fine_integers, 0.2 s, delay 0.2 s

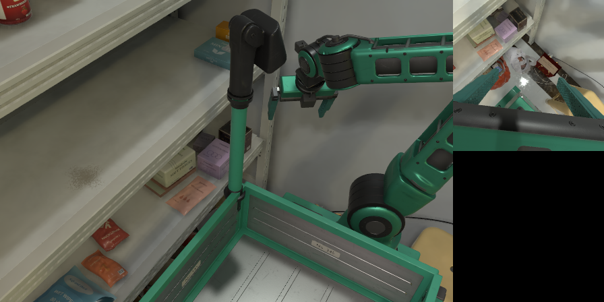R 411 228 579, 36 25 -90, 60 -80 2, 128. Camera -528 -120 1343, 63 38 -68, 53 -85 2
41090,22837,57905,-27937,-9313,-6595,12800

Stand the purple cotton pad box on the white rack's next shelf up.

46094,28270,50777,-28590,-7103,-5396,12800
